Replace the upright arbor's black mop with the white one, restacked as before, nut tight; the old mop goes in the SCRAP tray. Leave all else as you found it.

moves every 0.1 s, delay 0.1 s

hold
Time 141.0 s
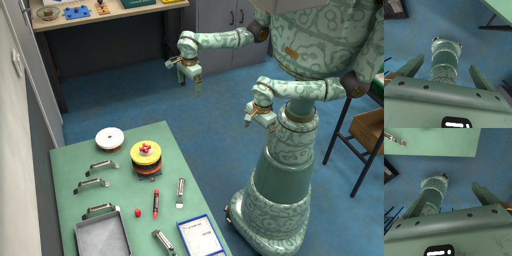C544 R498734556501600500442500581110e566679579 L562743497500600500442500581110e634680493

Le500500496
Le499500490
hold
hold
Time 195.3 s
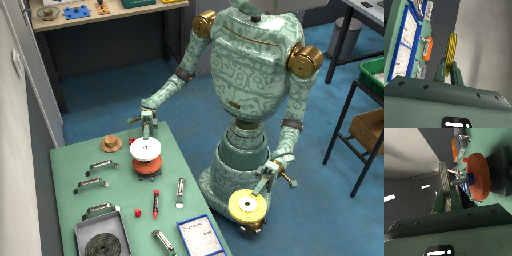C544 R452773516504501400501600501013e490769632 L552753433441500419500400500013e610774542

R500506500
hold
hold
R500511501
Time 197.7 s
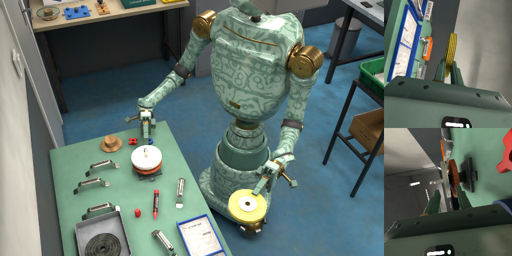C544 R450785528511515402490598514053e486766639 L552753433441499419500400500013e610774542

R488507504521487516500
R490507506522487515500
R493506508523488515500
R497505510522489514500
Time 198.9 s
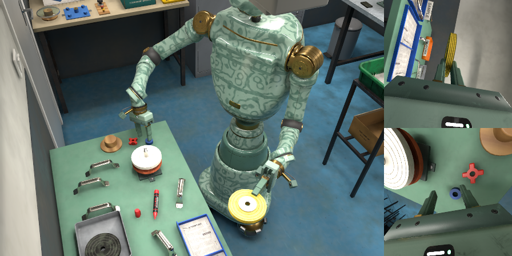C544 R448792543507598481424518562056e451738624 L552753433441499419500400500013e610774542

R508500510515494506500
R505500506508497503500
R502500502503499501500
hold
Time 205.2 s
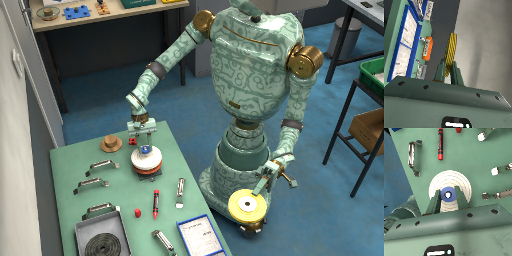C544 R453775504511592461403501476032e459740595 L552753433441500419500400500013e610774542

R500515500
R500508500
hold
hold
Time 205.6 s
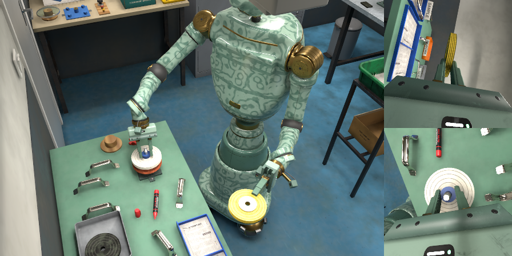C544 R453782504511592461403501476032e460742596 L552753433441499419500400500013e610774542

hold
R500500500499500500523
hold
hold
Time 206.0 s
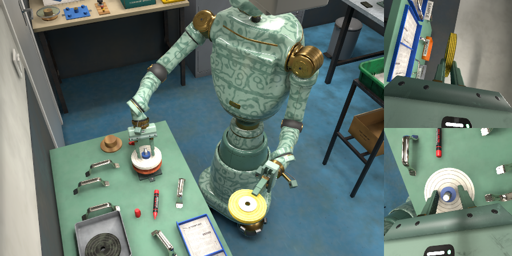C544 R453782504511591461403501476055e460742596 L552753433441500419500400500013e610774542

R501499501
R501485501 L497499502
R500462501 L490498503500502500500
R495462509500501500505 L481497505500504500500
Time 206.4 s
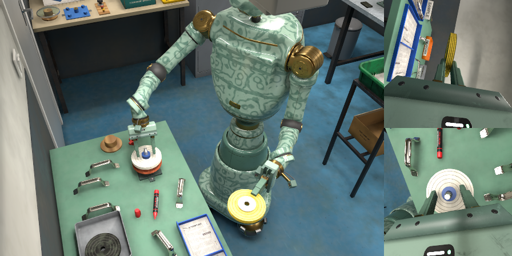C544 R453774504511591461403501476055e458739595 L550753434440500420500400500013e609774542

R487485524501503500500 L473497508499505500500
R480509536503505500500 L464497511499506500500
R476523544507506501500 L456496513500507501500
R476530547512506502500 L452495514500508500500
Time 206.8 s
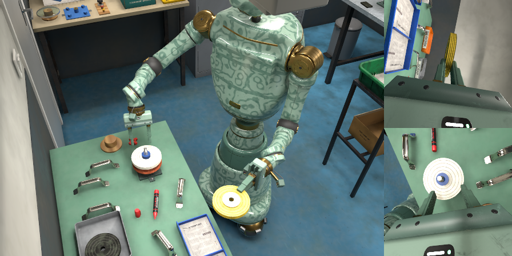C544 R445775519507593465401501483060e453739607 L535752438433499426501400500013e603773541

R477532548518506503500 L451495514500509500500
R477532549521505503500 L452496514500509500500
R476531549521505503500 L453496514500509500500
R482523538516504502500 L454496515500509501500
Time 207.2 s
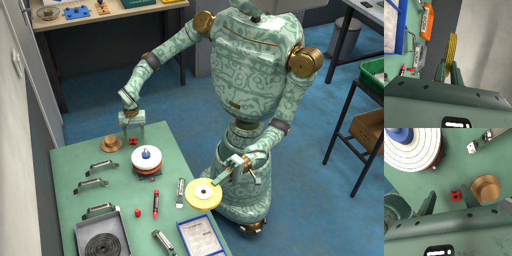C544 R434790540501600493400501491060e451738614 L513750444423500436500400500013e593771537

R492510518508502501500 L455497517500508501500
L457498519499508500500
L459499521499509500500
L463500523500508501500
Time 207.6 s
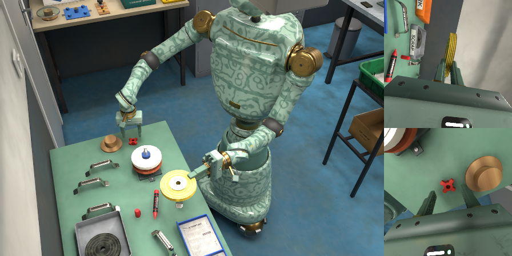C544 R432792545500600500400500493060e451737615 L493750452416499446500400501013e586768534

L466502526500508500500
R500499500 L469504530500508500500
L473506533500507500500
L476507536500507500500e500501504
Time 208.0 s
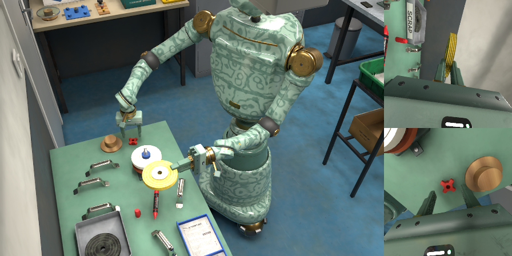C544 R432792545500600500400500493060e451737614 L480751462411500455500400501013e583767534

L479509540500507501500e503502504
L482512542500507501500e506503505
L484512544500507500500e507503504
L486513545500507500500e507504503
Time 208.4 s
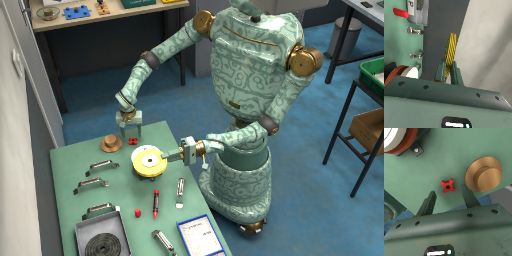C544 R432792545500600500400500493060e451737614 L470757483406500465500400500013e584768537

L487513546500507500500e507503504
L488513544500507500500e506502503
L491510537500506500500e504502502
L493509529500504500500e503502501
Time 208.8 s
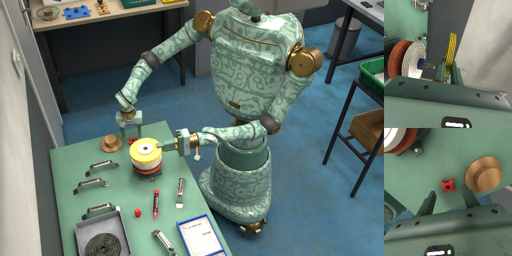C544 R432792545500600500400500493060e451737614 L464763501403500475500400500013e586769540

L495506521500503501500e501500500
L497502513e501500499
L499500506e501500499
Le500500499
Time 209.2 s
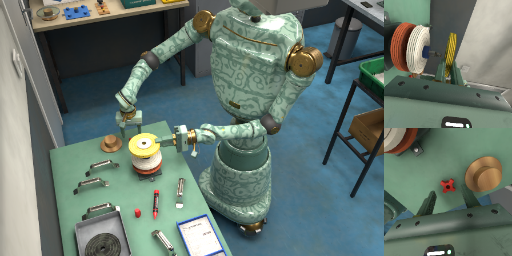C544 R432792545500600500400500493060e451737614 L463765508403500477500400500013e586769540

hold
hold
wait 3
R501512501500501500500 L502501501
R501524502 L503503501
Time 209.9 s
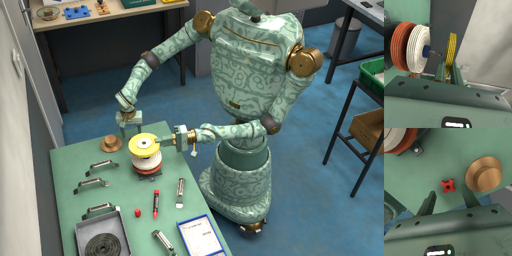C544 R432793545500600500400500493060e451738614 L463765508403500477500400500013e586769540

R500527502e510514499 L502507501
R500524501 L501509501
R501514500 L501511500
L501510500
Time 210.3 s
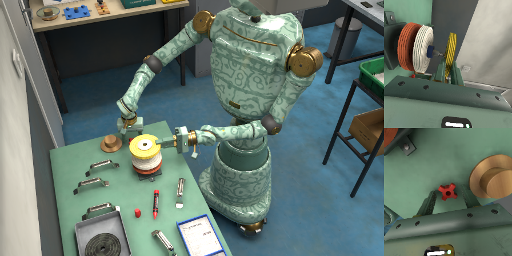C544 R432804545501600500400501494060e455743613 L463768508403500477500400500013e587770539

L501510500
R500500501 L501510500
L500506500
R500499500
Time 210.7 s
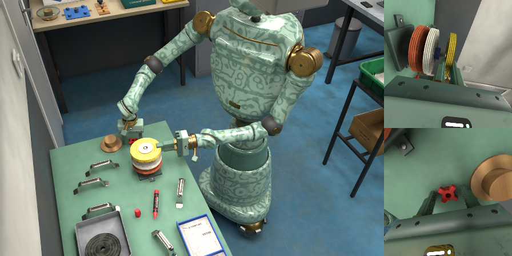C544 R432804545500600500400500494060e455743614 L463772508403498477502400500013e587769538

L501501500500500499500
hold
hold
hold
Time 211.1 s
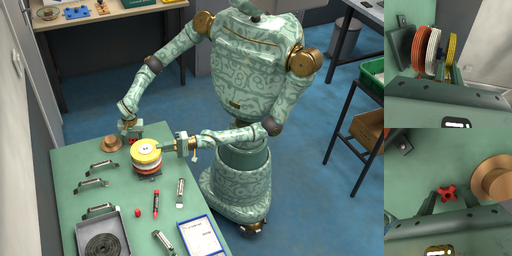C544 R432804545500600500400500494060e455743614 L463773508402500478500400500013e587769538

L501504500
L501508500
L501506500
hold
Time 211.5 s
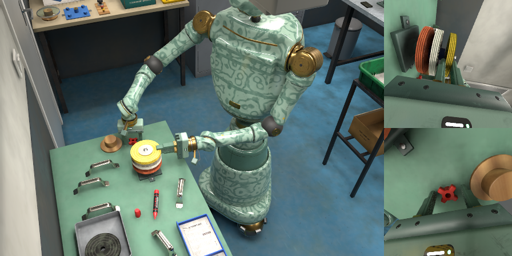C544 R432804545500600500400500494060e455743614 L463776508403500478500400500013e587769537

hold
R501500500500500500460 L501499500500500500510
R501500500500500500460 L501499500500500500507
R500499501500500500460
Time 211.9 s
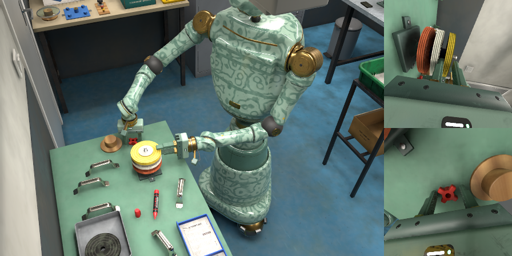C544 R432804545500600500400500494036e455743613 L463776508402500478500400500022e587769537

R500499501500500500490
R500499500500500500490
R501500500500500500490
hold
R500499500
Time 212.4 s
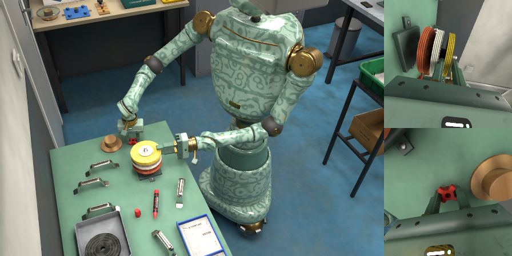C544 R432804545500600500400500494035e455743614 L463776508403500478500400500020e587769537

hold
hold
hold
R503476495500503500500 L512499503
R507453489500506500500 L526498504
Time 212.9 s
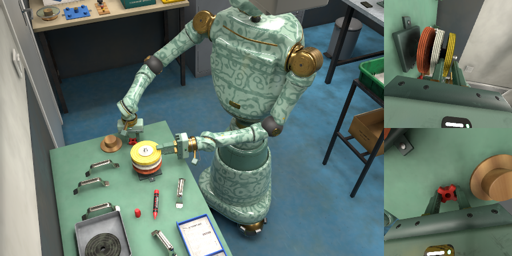C544 R432803545501600500400501495035e454741613 L464776508403500478500400500020e589770538

R512447480500511500500 L536492494500498500500
R516451471500517500500 L539486480500495500540
R518454466501519500500 L540482464500493501500
R519457464500519499500 L538481454500491501500
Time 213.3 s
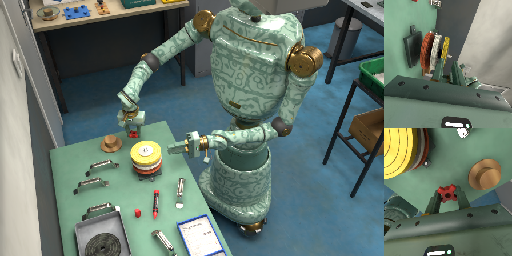C544 R438781535500600500401500515035e451733603 L480772503404500473500400500038e603773539

R520465461500519499500 L531484458500492500500
R522476458500518500500 L522488470500494500500
R525486452499519500500 L512493483
R525493452499518500500
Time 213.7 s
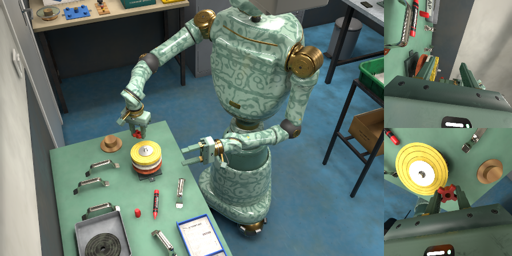C544 R445769519500600500408500539035e453725590 L491766488407500464500400500060e608773538

R516497470499511501500 L501499499
hold
hold
hold
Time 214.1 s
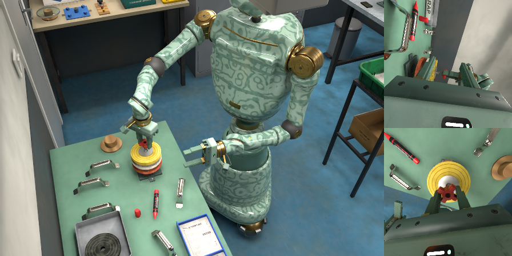C544 R453767506499600500416500554035e460722577 L492766486407500463500400500060e609773537

hold
hold
hold
hold
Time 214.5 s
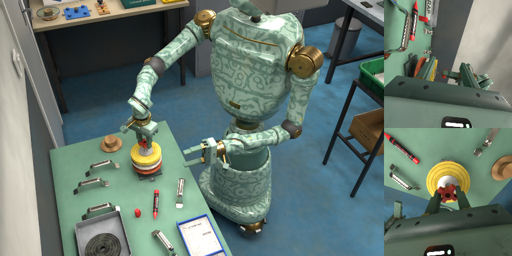C544 R452767506499600500416500554035e460722577 L492766486407500463500400500060e609773537

R500503500
R501507500
R501509500
R500509500
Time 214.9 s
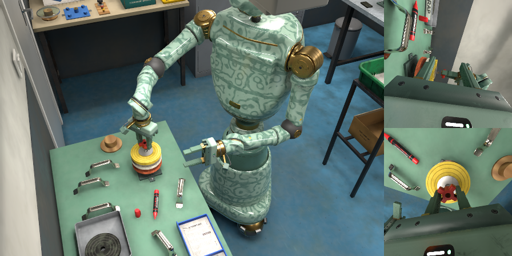C544 R452768506500600500416500554035e460722577 L492766486407500463500400500060e609773537

R500508500
R501508500500502500500
R501505500500515499500
R501502500499528499500
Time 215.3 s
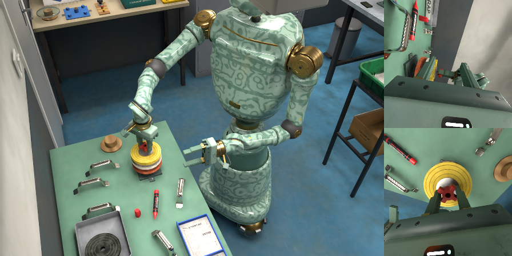C544 R452773506500600500418500558035e461724577 L492766487407500463500400500060e609773537

R501502500499533499500
R501502500499534499500
R501501500499534499500
R501501500499532499500
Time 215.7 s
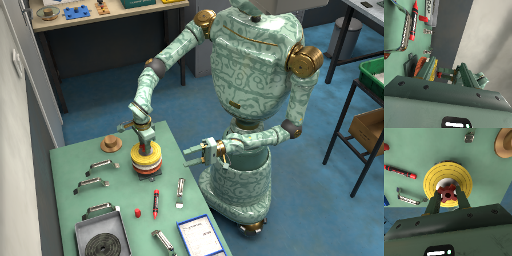C544 R452773506499600501450499587035e460723577 L492766487407500463500400500060e609773537

R501501500499520500500
R501501500499507500500
hold
hold
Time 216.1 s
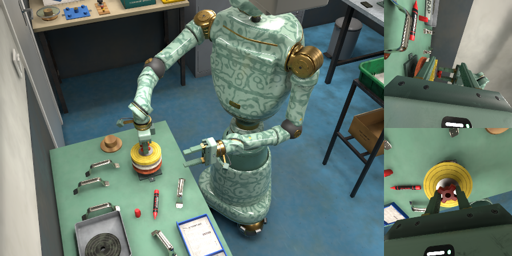C544 R452773506499600501478499598035e460723577 L492766486407500463500400500060e609773537

R501501500499500499525
hold
hold
hold
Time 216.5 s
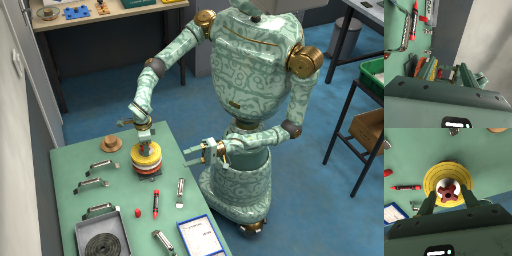C544 R453773506500600500479500598060e460723577 L492766486407500463500400500060e609773537

R501499497
R502497493
R509497493500498501500
R521498498500493501500
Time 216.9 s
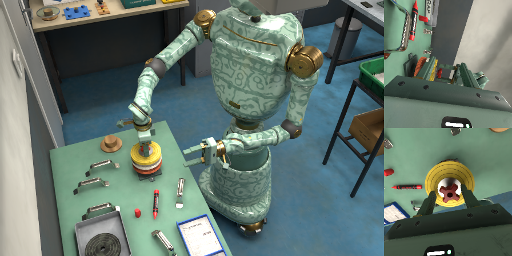C544 R453772504500600500478500598060e462722575 L492766486407500463500400500060e609773537

R526499496500489500500
R522500487500488500500
R514500478500488500500
R505500474500489500500
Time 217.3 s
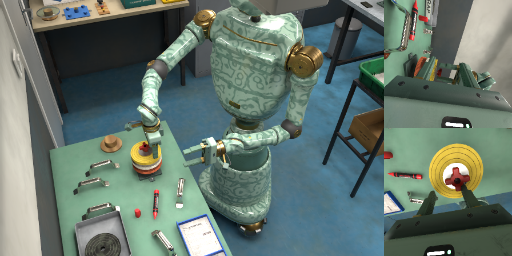C544 R462772500499600500463500593060e466722570 L492765487407500463500400500060e609773537

R494499477500489500500
R485499484499488500500
R480499493499488500500
R477500503500488501500
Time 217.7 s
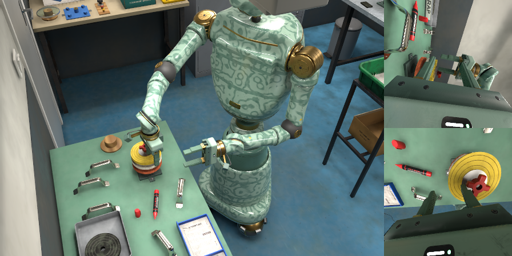C544 R460772492500600500449500586060e473717563 L492766486407500463500400500060e609773537

R478500513500489501500
R483499522500489500500
R493500527500488500500
R505500529500488501500
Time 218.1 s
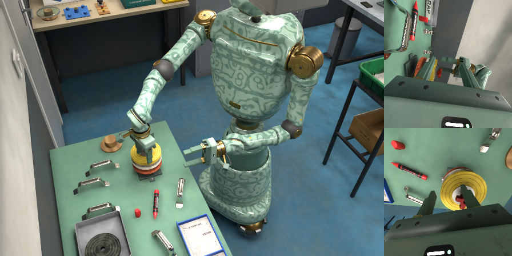C544 R452772496500600500434500575060e469718566 L492766486407500463500400500060e609773537

R517500527500488500500
R524500522500489500500
R527501513501489500500
R527501500501489499500
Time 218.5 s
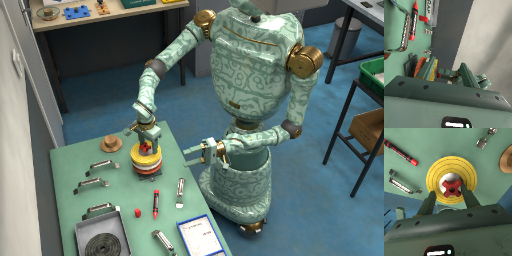C544 R459773508499600499420500561060e460726580 L492766487407500463500400500060e609773537

R525500489501488499500
R519500481500488500500
R508499478500488500500
R497499478500489500500
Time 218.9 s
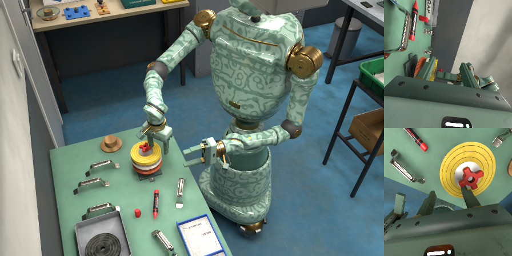C544 R467773502500600500411500545060e466726573 L492766486407500463500400500060e609773537

R488499482500489500500
R480500490500488500500
R475499500499488501500
R474499510499489501500
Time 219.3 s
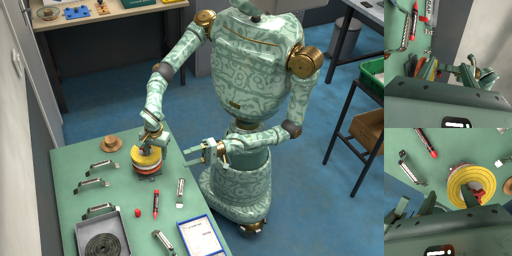C544 R463773496501600500405500530060e469722568 L492766486407500463500400500060e609773537

R479500520500489501500
R489500527500488500500
R500500530500489500500
R508500531501489500500
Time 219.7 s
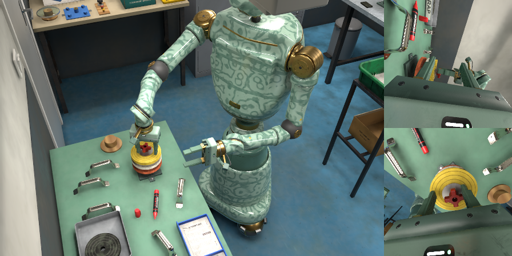C544 R454773505500600499401500510060e461726579 L492766486407500463500400500060e609773537

R516501525501488500500
R523501515500488500500
R526500504501489500500
R525500494501489499500e509504490
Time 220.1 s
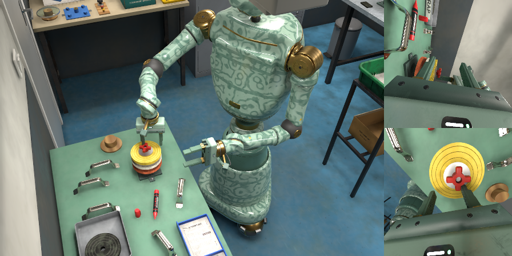C544 R460773513499600499400499494060e458729585 L492766486407500463500400500060e609773537

R519499485500488499500e514503484
R510500480500488500500
R500499478500489500500
R488499480500489500500
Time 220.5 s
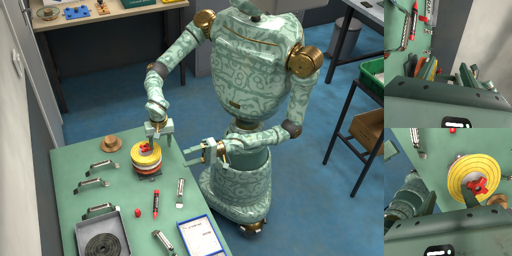C544 R468773507500600500403500475060e464729577 L492766486407500463500400500060e609773537

R479499486500488501500
R473500495499488501500
R474499505499489501500
R476500517500488501500
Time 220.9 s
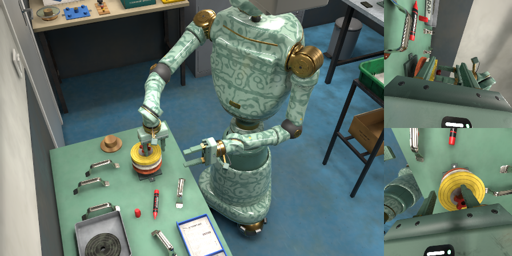C544 R459773502501600500409500458060e465726574 L492766486407500463500400500060e609773537

R483500525500488500500
R489500530500489500500
R500500529500489500500
R512500526500488500500
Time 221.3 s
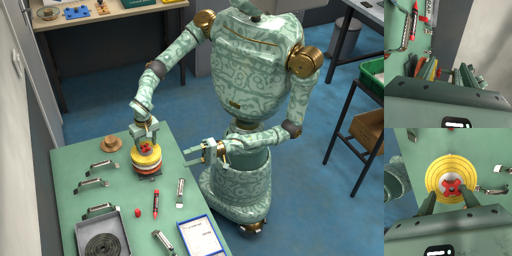C544 R453773513500600500418500442060e458730586 L492766486407500463500400500060e609773537

R520500518500488500500
R524500507501489500500
R524500496501489500500
R520500488501488500500
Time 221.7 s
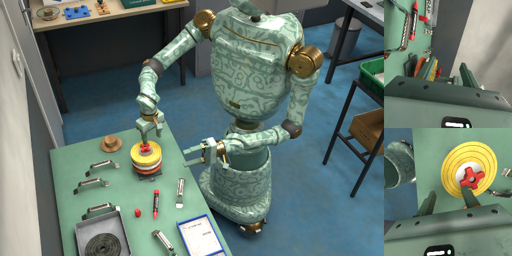C544 R461773519500600500430500429060e457732589 L492765487407500463500400500060e609773537

R513500481500488499500
R501499477500488500500
R490499478500488500500e514498479
R481499481499489500500
